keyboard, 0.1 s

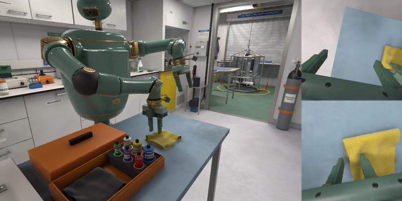R 22 362 721, 5 100 -4, 81 -6 -58, 37. L 188 192 881, 27 94 -21, -62 0 -79, 110. Base. Camera 391, 0 29 96, 100 0 0

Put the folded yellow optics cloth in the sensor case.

R> f3
